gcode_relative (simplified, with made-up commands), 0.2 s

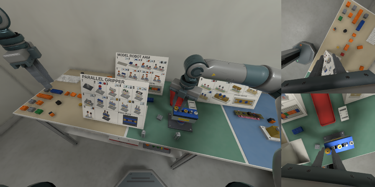R 470 -206 155, 0 -1 -100, -60 -80 1, 31. L 501 439 306, 0 0 -100, 91 42 0, 37. Base. Head 0 46. Camera 136 1 614, 69 0 -72, 0 -100 0

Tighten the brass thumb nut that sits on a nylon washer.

T1 G91 G1 X-0.6 Y0.7 Z-0.1 A-0.1 B0.2 C23.7 S30.7
